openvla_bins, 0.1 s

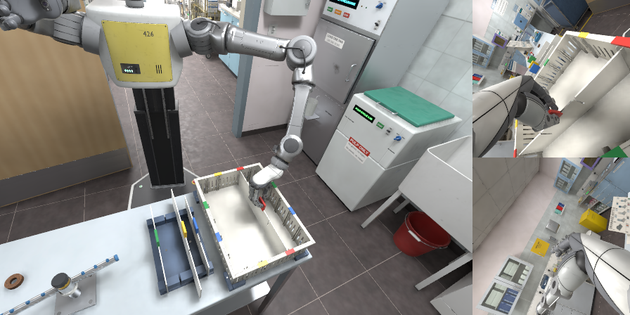R -318 -264 367, 81 36 -46, -58 59 -57, 104, tips 9 -10 133, 25 112 135, 7 113 135, -11 113 131. L 90 159 840, 4 90 44, 92 -21 34, 6, tips 17 -39 135, 25 -62 135, 6 -62 136, -11 -62 131. Camera 787, 10 -72 -68

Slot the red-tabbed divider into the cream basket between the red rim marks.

128 128 128 128 128 128 255 128 128 128 128 128 128 128 128 128 128 128 128 129 123 123 128 129 129 15 128 129 128 128 127 128 128 127 128 128 128 128
